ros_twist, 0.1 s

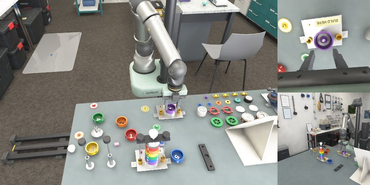R -40 470 87, 0 0 -100, -100 3 0, 47. Camera 188 1133 789, -7 -74 -66, -100 10 0

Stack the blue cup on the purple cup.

twist: {linear: {x: 0.009, y: 0.130, z: -0.004}, angular: {x: 0.10, y: -0.01, z: -0.60}}
gripper: {position: 0.074}
